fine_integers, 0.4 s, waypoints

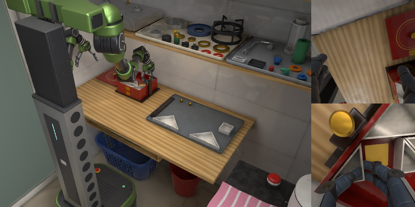R 625 -17 88, -11 8 -99, -70 70 13, 0, tips 0 -8 144, 12 6 146, -12 6 145. L 402 344 237, 0 0 -100, 91 -41 0, 126, tips 0 75 145, 12 -74 147, -12 -74 147. Base. Camera -796 -1097 1183, 66 47 -59, 57 -82 -1
62466,-1730,8764,11695,-28313,-1725,0,0,-801,14359,1152,576,14589,-1151,583,14544,40169,34448,23686,-26329,-17101,-12,12610,0,7518,14543,1151,-7406,14655,-1152,-7407,14654,0,0,0

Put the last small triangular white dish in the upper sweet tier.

62486,-2079,8604,11696,-28329,-1716,0,0,1209,13259,1151,-1358,13550,-1151,-1204,13554,40168,34432,23692,-26329,-17101,-14,12610,0,7519,14542,1151,-7410,14652,-1151,-7410,14652,3,-1,2
